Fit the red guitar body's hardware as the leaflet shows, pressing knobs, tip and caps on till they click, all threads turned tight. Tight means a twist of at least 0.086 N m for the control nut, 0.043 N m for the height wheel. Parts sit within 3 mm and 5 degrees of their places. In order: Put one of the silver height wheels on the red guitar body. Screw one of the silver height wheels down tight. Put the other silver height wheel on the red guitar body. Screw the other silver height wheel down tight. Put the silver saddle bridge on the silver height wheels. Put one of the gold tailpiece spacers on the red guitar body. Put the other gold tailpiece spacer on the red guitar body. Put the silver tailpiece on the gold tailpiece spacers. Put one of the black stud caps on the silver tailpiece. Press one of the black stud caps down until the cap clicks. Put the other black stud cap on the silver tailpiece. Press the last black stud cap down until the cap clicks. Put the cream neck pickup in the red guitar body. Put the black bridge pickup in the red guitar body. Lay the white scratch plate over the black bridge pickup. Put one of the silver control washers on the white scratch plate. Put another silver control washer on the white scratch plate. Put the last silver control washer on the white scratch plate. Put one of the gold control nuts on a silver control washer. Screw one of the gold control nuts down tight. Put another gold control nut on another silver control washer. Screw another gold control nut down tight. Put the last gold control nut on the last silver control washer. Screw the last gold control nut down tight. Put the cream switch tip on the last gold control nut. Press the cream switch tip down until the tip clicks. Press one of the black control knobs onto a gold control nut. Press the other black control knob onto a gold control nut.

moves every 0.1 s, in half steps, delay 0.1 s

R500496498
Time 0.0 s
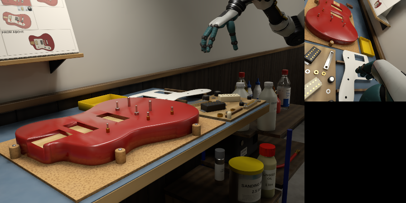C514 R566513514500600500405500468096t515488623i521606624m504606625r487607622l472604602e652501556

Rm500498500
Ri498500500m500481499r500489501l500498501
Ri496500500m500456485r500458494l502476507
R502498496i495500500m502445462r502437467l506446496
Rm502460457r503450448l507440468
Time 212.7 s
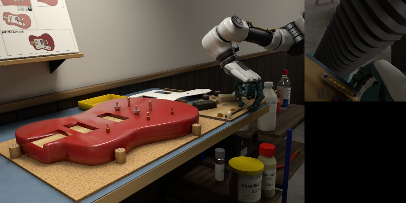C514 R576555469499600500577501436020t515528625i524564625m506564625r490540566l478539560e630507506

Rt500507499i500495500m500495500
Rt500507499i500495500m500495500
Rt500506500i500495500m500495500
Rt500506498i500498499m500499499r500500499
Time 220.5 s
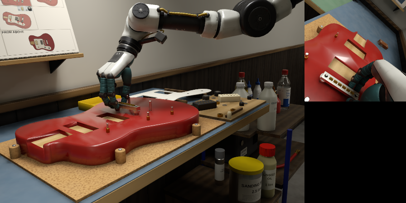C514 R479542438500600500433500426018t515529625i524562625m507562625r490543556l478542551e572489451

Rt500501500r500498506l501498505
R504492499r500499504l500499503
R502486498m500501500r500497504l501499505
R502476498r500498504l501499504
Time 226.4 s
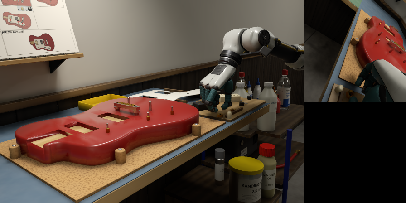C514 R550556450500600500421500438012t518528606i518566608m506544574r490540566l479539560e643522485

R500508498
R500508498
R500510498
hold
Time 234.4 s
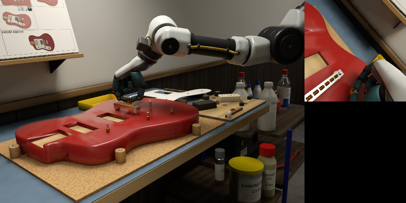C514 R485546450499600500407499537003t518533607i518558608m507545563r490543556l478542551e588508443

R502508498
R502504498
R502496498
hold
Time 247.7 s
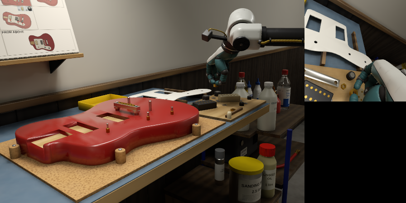C514 R554541484500600500467500594004t518533606i518558608m507545562r490542556l478542551e635500424

R471466472500496500500
R467470470
R462474465500496500500
R458476461
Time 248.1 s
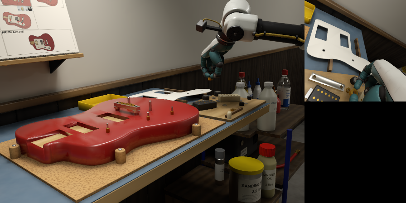C514 R548535478500600500465500593004t518533606i518558608m507545562r490542556l478542551e628505421

R455480456500496500500
R451482454500496498500
R448486449500496498500
R442488447500496500500
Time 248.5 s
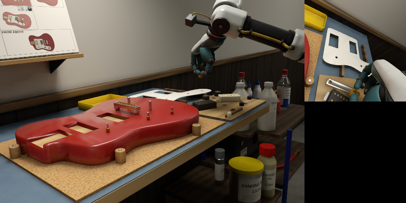C514 R538532470500600500462500593004t518533606i518558608m507545562r490542556l478542551e614514413

R437494440500494500500
R431496435500494500500
R426498429500494500500
R421498424500494500500
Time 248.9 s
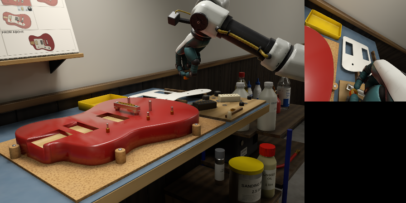C514 R526531459500600500459500591004t518533606i518558608m507545562r490542556l478542551e599520402

R419502422500494500500
R422504426500494500500
R433508435500494500500
R444510445
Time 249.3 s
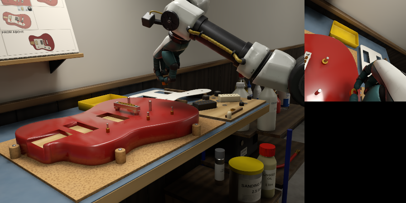C514 R508532442500600500454500589004t518533606i518558608m507545562r490542556l478542551e577521381

R459514459500496500500
R470514468
R482514482
R491514489
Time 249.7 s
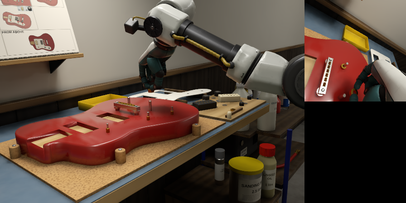C514 R500536436501600500453500588004t518533606i518558608m507545562r490542556l478542551e573519374

hold
hold
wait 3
R502498496
hold
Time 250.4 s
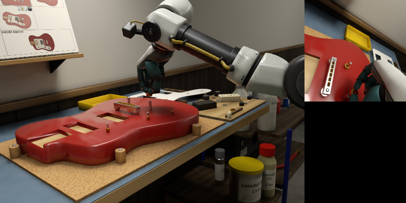C514 R500537436500600500453500588004t518533606i518558608m507545562r490542556l478542551e573520373

R502496496
hold
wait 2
R500498498
R500502498
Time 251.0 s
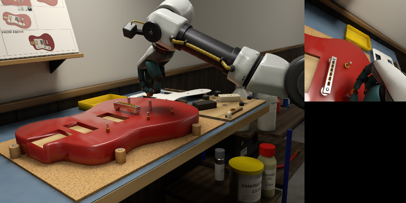C514 R500537436500600500453500588004t518533606i518558608m507545562r490542556l478542551e573520373

R500504496
R502504496498500502500
R500504496
R500506498
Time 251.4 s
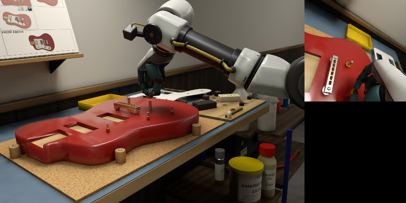C514 R500539435500600499453501588004t518533606i518558608m507545562r490542556l478542551e574520373

R500508498
R502508498
R502506498
R502506498
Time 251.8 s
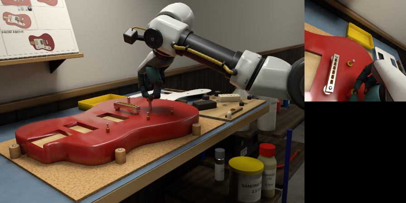C514 R500541436500600499453501588004t518533606i518558608m507545562r490542556l478542551e575521373

R500508498
R500508498
R500508496
R502508496
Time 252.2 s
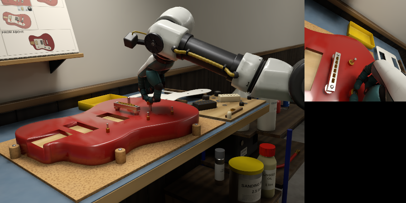C514 R500543436500600499453501588004t518533606i518558608m507545562r490542556l478542551e575521373

R502508496
R500508498
R500508498
R500508498t498504497i501493496r500501500
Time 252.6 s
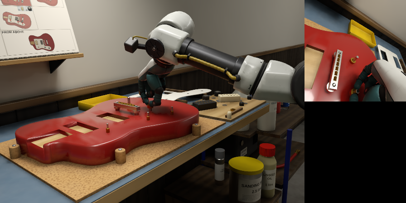C514 R500546435500600499453501588003t518533606i518558608m507545562r490542556l478542551e576521373

R500506498
R500508498
R502506498
hold
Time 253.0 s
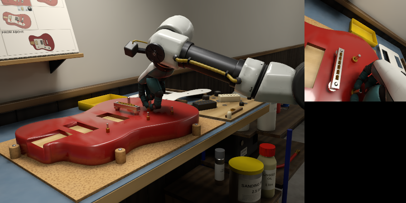C514 R500548436500600499453501588003t517533606i518559608m507545562r490543556l478542551e577522373

R500496498
hold
hold
hold
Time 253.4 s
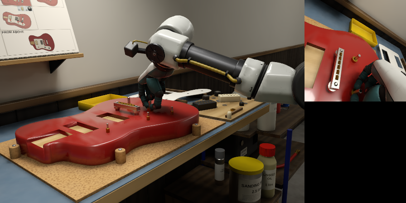C514 R500548436500600499453501588003t517533606i518559608m507545562r490543556l478542551e576522373

hold
hold
Rt500502499i501495498
R502496496t500501500i500499500
Rt500498500i500502500
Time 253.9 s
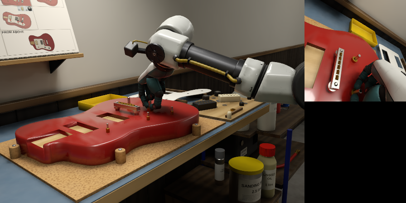C514 R500548436500600499453501588003t517533606i518559608m507545562r490543556l478542551e576522373

Rt500496501i500504500
R500498498t500493501i499508500m500500502r500499501l500499501
Rt500496500m500499506r500500503l500498504
Ri499503499m500499508r500498506l500499503
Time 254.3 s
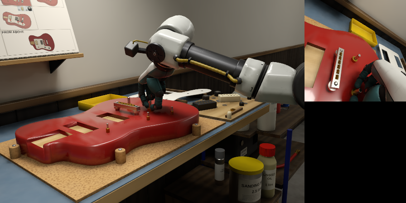C514 R500548435500600499453501588012t517528607i518564608m507545564r490542557l478541552e577522373

Rm500499507r500499503l501499505
R500494498m500500505r500497504l501499504
R500488498502500500500m500500504r500498503l501499504
R500476496r500499503l500500502
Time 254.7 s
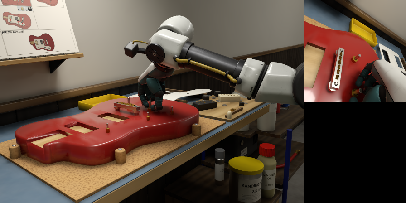C514 R500547436500600499453501588012t517527607i517566608m507543572r490540562l479539558e576522373

R500462496r500500502
R500452496502500498500l500500501
R500448498r500501501
R500454496r500501501
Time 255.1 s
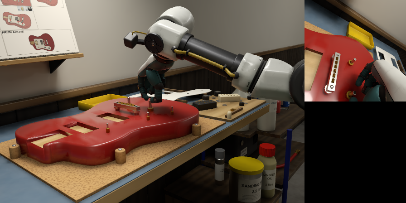C514 R500541436500600500453500588012t517527607i517566608m507543574r490539565l478539559e574521373

R502464498
R502478498
R500488498
hold
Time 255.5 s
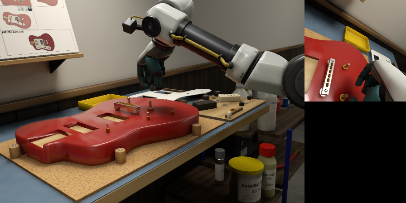C514 R500534436500600500453500588012t517527607i517566608m507543574r490540566l478539560e572519373

hold
hold
Rt502501500i500502501
Rt520511503i499515508m499500511r500499504
Rt540529497i500541509m497520540r499504528l500499510
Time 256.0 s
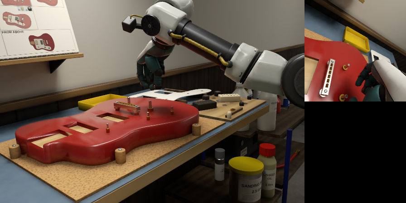C514 R500534436500600500453500588012t519528607i517567609m507543575r490540566l478539560e572519373

Rt545546485i503561497m497570548r495541553l494516537
Rt527555471i508555485m499602517r493594534l484556541
Rt498551468i508531484m501583490r494597501l478579514
Rt490531479i506510492m501539481r498556482l486561492
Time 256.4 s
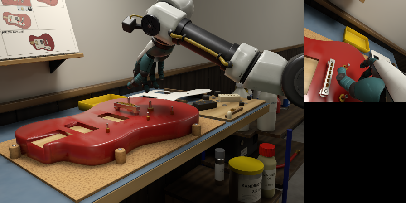C514 R500534436500600500453500588035t569581589i522634606m504628621r484607621l467573605e572519373

Rt493513490r500514489l496526487
Rt497498503i496484513m499486509r500495503l501505496
Rt496482511i491453526m499438517r501465516l503486508
Rt486468514i492424522m501405488r505419503l510447510
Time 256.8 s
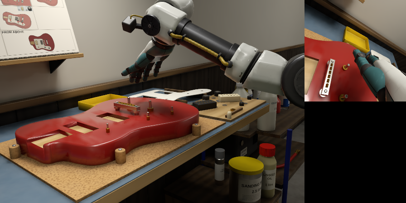C514 R500534436500600500453500588023t560602575i524635605m504644611r483637605l459617591e572519373

Rt475458505i497428508m503419460r506414467l516427484
Rt470461495i500457498m502461455r505444451l514443461
Rt479473495i501482496m501491477l511477464
Rt488486495i500496499m500498492l504497481
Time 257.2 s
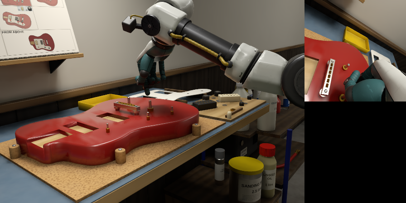C514 R500534436500600500453500588000t530554584i516552626m506544581r490541577l476539571e572519373

Rt495497498i501496499m500500495r500499493l501500493
R504498500t497498498r500500495
R507498505
R516498514
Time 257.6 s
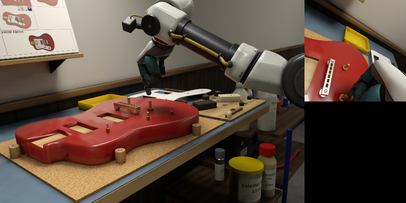C514 R501534436500600500453500588000t522545581i517549625m506544575r490540567l478539560e572519374

R527498525
R539500541
R552502557
R560502568
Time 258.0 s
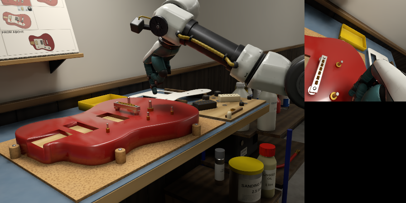C514 R507535443500600500453500588000t521544580i518548625m506544575r490540567l478539560e579521382

R567502575
R571502577
R571504579
R571506579
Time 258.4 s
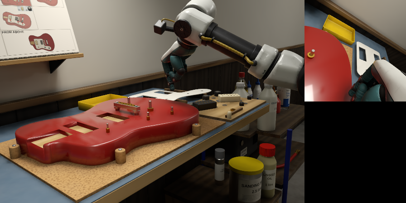C514 R521536459500600500453500588000t521544580i518548625m506544575r490540567l478539560e596520400

R571506577
R569508575
R562510568
R555512561
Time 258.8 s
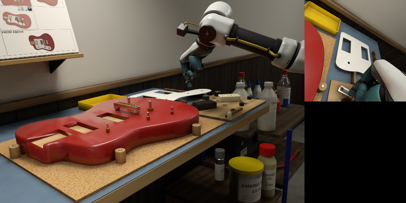C514 R535539475501600500453500588000t521544580i518548625m506544575r490540567l478539560e615512415

R546514552500500502500
R537516541
R527516529
R518516518
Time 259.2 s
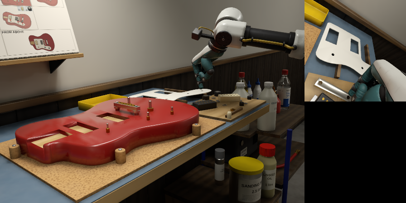C514 R544542485500600500453500588000t521544580i518548625m506544575r490540567l478539560e625506421

R509516509
R504512502
hold
hold
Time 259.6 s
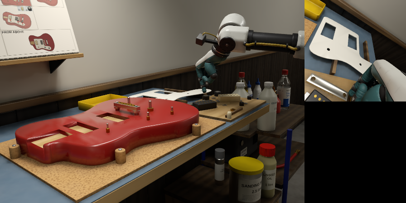C514 R546546487500600500453500588000t521544580i518548625m506544575r490540567l478539560e626506421

R500498498
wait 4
R498500498
R498502498
R498504498
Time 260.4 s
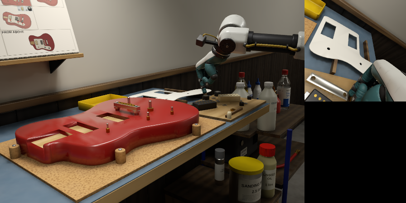C514 R546547487500600500453500588000t521544580i518548625m506544575r490540567l478539560e625506420

R498504498
R498506498
R498508498
R498508498
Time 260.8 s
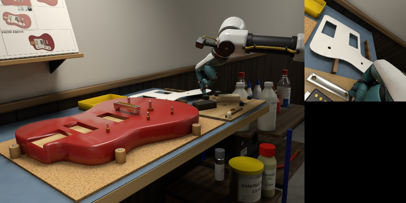C514 R546548487500600500453500588000t521544580i518548625m506544575r490540567l478539560e624507420

R500508498
R500508498
R500508498
R500508498
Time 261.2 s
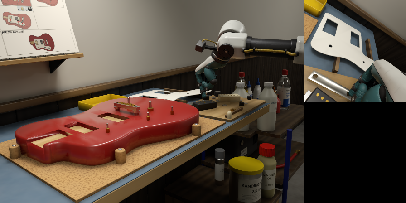C514 R546551487500600500453500588000t521544580i518548625m506544575r490540567l478539560e624508419

R500508498
R500508496
R498506498
R500496498
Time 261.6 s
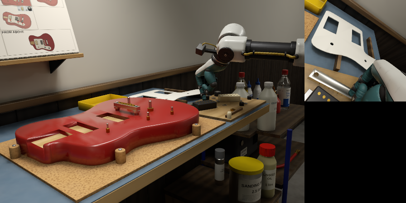C514 R546552487500600500453500588000t521544580i518548624m506544575r490540567l478539560e623509418

hold
R500494498
hold
hold
